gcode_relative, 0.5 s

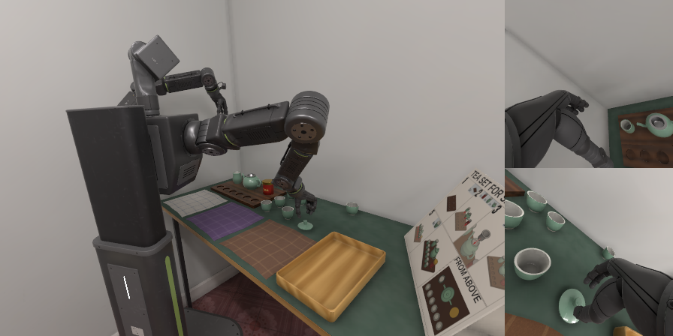R 255 -471 60, 0 0 -100, 75 -66 0, 38, tips 13 14 105, 20 64 105, 5 65 105, -8 34 56, -18 33 50. L 568 -17 440, 0 0 -100, -100 0 0, 81, tips 13 10 103, 18 -89 104, 3 -90 105, -11 -90 102, -24 -88 86. Base. Camera -581 -550 483, 91 31 -27, 30 -95 -6

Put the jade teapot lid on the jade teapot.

T1 G91 G1 X-1.3 Y-0.8 Z-0.6 A-0.1 B0.1 C-0.4 S37.2
